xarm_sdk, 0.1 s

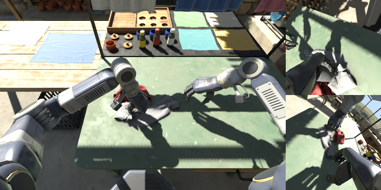R 446 -238 873, 0 0 -100, 26 97 0, 50, tips 15 14 125, 21 79 125, 4 79 125, -12 80 122, -28 82 109. L 403 46 844, 11 39 -92, 26 88 40, 0, tips 15 -40 125, 22 -53 127, 3 -49 125, -13 -47 122, -28 -49 109. Base. Head 0 55. Camera 106 -1 1400, 57 0 -82, 0 -100 0
right.set_servo_cartesian([446.2, -237.9, 872.8, 179.7, 0.0, 165.1])
right.set_gripper_position(443)
right.move_thumb(14.8, 14.3, 124.6)
right.move_index(21.0, 79.4, 125.4)
right.move_middle(4.0, 79.4, 125.4)
right.move_ring(-12.2, 79.9, 121.9)
right.move_little(-27.9, 81.8, 109.4)
left.set_servo_cartesian([402.8, 46.4, 843.6, 156.2, -0.2, 163.7])
left.set_gripper_position(0)
left.move_thumb(14.9, -40.1, 125.2)
left.move_index(22.3, -53.5, 126.6)
left.move_middle(3.4, -49.1, 124.6)
left.move_ring(-12.7, -46.6, 122.0)
left.move_little(-27.6, -48.7, 109.3)
base.move(0.0, 0.0, 0.0)
head.move(0.0, 54.9)

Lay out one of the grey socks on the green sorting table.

right.set_servo_cartesian([446.2, -237.8, 872.9, 179.7, 0.0, 165.1])
right.move_thumb(14.8, 13.8, 124.7)
right.move_index(21.3, 78.7, 125.4)
right.move_middle(4.0, 78.7, 125.1)
right.move_ring(-12.2, 80.1, 122.0)
right.move_little(-27.9, 82.0, 109.3)
left.set_servo_cartesian([400.3, 39.9, 832.2, 154.8, -0.2, 164.0])
left.move_thumb(20.1, -78.5, 105.1)
left.move_index(18.2, -29.2, 115.5)
left.move_middle(4.7, -41.1, 120.2)
left.move_ring(-12.7, -46.5, 122.0)
left.move_little(-27.5, -48.7, 109.3)
base.move(-0.1, 0.0, 0.0)
